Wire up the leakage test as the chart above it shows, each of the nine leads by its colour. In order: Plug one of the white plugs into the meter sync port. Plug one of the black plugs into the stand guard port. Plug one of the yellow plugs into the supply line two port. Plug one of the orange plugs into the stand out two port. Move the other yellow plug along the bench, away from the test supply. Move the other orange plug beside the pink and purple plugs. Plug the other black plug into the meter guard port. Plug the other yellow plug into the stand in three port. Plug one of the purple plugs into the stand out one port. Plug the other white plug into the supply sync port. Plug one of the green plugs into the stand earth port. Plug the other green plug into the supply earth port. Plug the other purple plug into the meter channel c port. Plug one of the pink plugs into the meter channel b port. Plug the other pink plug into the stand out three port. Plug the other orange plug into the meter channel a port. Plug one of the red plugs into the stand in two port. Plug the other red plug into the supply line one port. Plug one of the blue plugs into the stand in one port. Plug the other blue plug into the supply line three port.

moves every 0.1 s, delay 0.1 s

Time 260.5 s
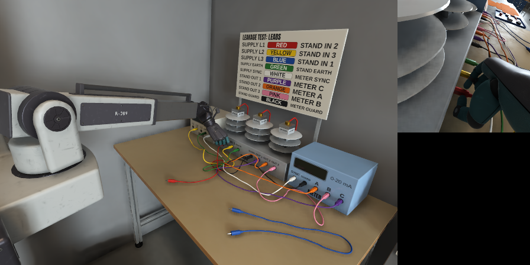C521 R533622520527593525552507415002t517531604i518563604m507532569r493528564l483531555e489569508

R486482488500492500500t501501500m500499507r499501506l500500509
R485488485500484500500i500500501m500502508l500500507
R486494483500476500500m500502506r499502509l500500505
R488498480500470500500m499504510l500500506
R489499478500467500500r500502506
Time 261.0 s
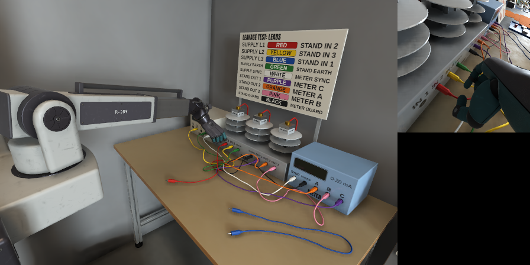C521 R526616513519593531574507433002t517532604i518563605m507534578r492530573l482531563e481563495

R491500477501466499500m500502507l500502506
R492500478501466499500m500501503l500502504
R492500477501465500500r500500501l500501502
R493500477500465500500l500501502
R494501477500466500500
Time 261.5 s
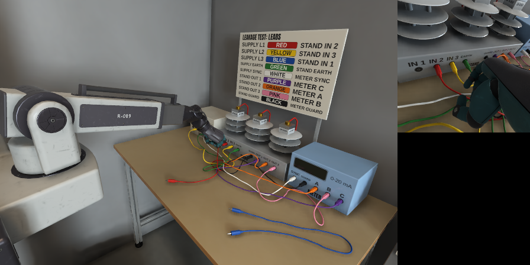C521 R519616500494593536600507498003t518532604i518563605m506536586r492531578l482532570e478562461

R494501477501466500500l500500501
R494501477501465501500
R494500478500465501500
R494500479500465500500
R493500479501465500500
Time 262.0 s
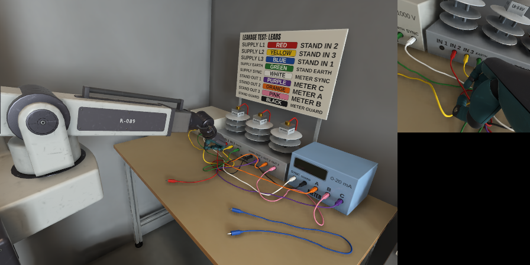C521 R514616488474593525581507558003t518532604i518563605m506536586r492531578l482532570e488562441

R493501479501465501500
R493501479500465502500
R493500480500466502500
R492500480500469501500
R492501480500477501500
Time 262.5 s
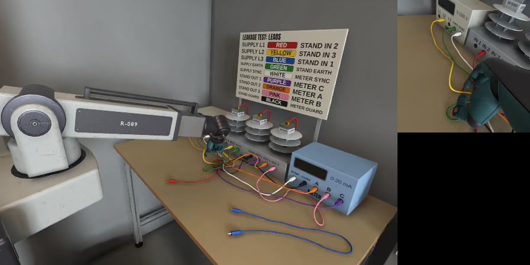C521 R509616476464593506533506594003t518532604i518563605m506536586r492531578l482532570e501563433

R493501482500485502500
R496501489
R500500496499497501500
R501500500
hold
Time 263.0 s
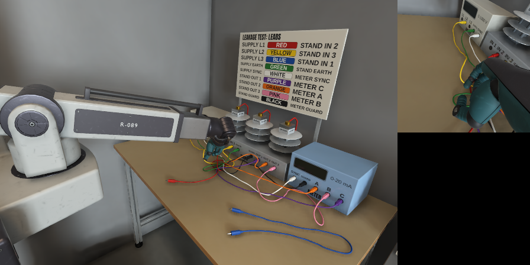C521 R507616470462593501519507598003t518532604i518563605m506536586r492531578l482532570e503563430

hold
hold
B496501500
B485503500
B470506500
B457509500
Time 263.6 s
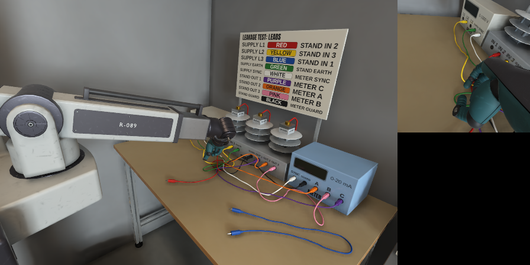C521 R504617468462592500519507598003t518532604i518563605m506536586r492531578l482532570e498563427

B449511500
B449511500
B456509500
B467507500
B482504500
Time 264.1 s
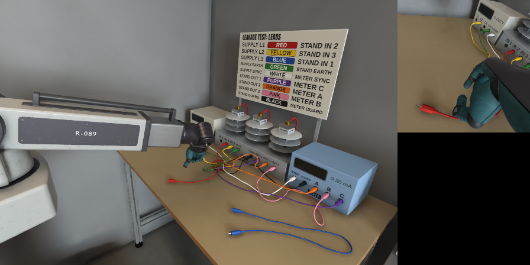C521 R484616454462593501519507598003t518532604i518563605m506536586r492531578l482532570e481563414

hold
hold
hold
hold
R494506498
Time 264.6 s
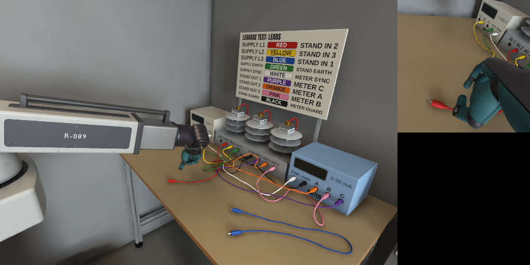C521 R481616451462592501519507598003t518532604i518563605m506536586r492531578l482532570e477563411

R488514498500501500500
R481523497500502500500
R479528496500502500500
R483531496
R489530498500501500500
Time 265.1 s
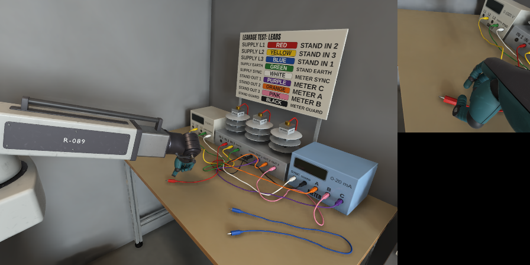C521 R473627449462592502521507598003t518532604i518563605m506536586r492531578l482532570e469573409

R495525499
R499517500
R501509500
hold
Ri499502502
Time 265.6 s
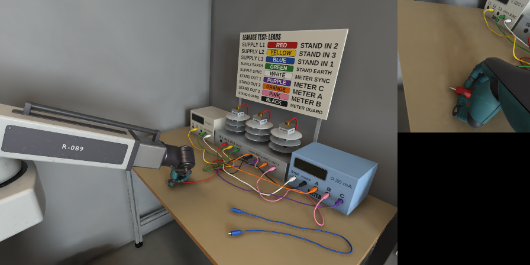C521 R471636449462593502522506597002t518532604i519562603m506536586r492531578l482532570e468579409

hold
Rt500502500i500500502
Rt500505500i500497501
hold
Ri500497501
Rt500502499i500499500r500500499
Rt500505497i501495498m500499496r500499496l501499497
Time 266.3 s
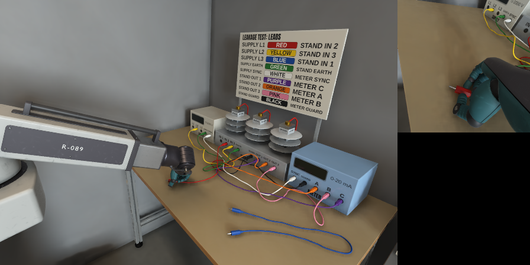C521 R471636449462593502522507597000t518535604i519560603m506536586r492531578l482532570e468579409

Rt500509495i501493496m500498496l502499496
Rm500498496r500499496
Rt500509496i501492497m500498496r500499496l502499496
Rm500499496r500499496l501499496
Rm500499496r500499496l501499496
